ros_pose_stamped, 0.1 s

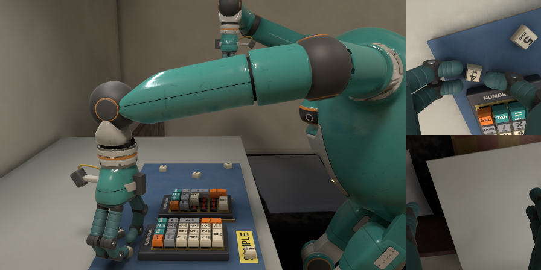R 392 -133 221, 0 0 -100, 0 100 0, 126, tips 0 -75 146, 12 74 147, -12 74 147. L 526 560 23, 0 1 -100, -22 -97 -1, 21, tips 0 20 130, 12 -19 131, -12 -18 130. Camera 337 1071 349, 11 -96 -25, -99 -12 -1
right_pose: {position: {x: 0.3918, y: -0.1331, z: 0.2206}, orientation: {x: -0.001, y: -1.000, z: 0.000, w: 0.000}}
right_gripper: {position: 0.1261}
right_thumb: {thumb_x: 0.0000, thumb_y: -0.0749, thumb_z: 0.1456}
right_index: {index_x: 0.0115, index_y: 0.0736, index_z: 0.1467}
right_middle: {middle_x: -0.0115, middle_y: 0.0736, middle_z: 0.1467}
left_pose: {position: {x: 0.5262, y: 0.5601, z: 0.0230}, orientation: {x: -0.994, y: 0.112, z: 0.003, w: 0.005}}
left_gripper: {position: 0.0213}
left_thumb: {thumb_x: 0.0000, thumb_y: 0.0198, thumb_z: 0.1296}
left_index: {index_x: 0.0115, index_y: -0.0189, index_z: 0.1310}
left_middle: {middle_x: -0.0115, middle_y: -0.0184, middle_z: 0.1304}

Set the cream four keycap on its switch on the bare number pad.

right_pose: {position: {x: 0.3918, y: -0.1331, z: 0.2205}, orientation: {x: -0.001, y: -1.000, z: 0.000, w: 0.000}}
left_pose: {position: {x: 0.5262, y: 0.5601, z: 0.0190}, orientation: {x: -0.994, y: 0.112, z: 0.003, w: 0.005}}
left_gripper: {position: 0.0126}
left_thumb: {thumb_x: 0.0000, thumb_y: 0.0158, thumb_z: 0.1296}
left_index: {index_x: 0.0115, index_y: -0.0139, index_z: 0.1310}
left_middle: {middle_x: -0.0115, middle_y: -0.0134, middle_z: 0.1304}
